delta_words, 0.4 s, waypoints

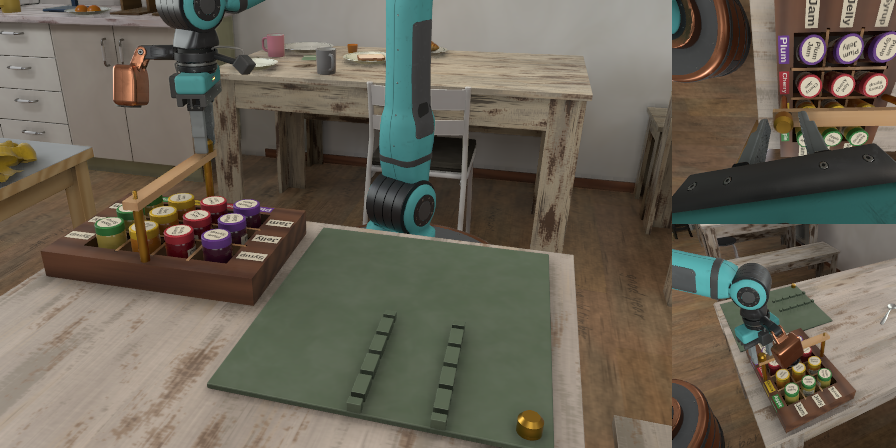R -226 309 1010, 0 100 0, -5 0 -100, 40. Camera 467, 0 42 91, 100 1 0

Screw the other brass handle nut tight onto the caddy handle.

R right 26 up 35 near 33 ccw 7 open 2
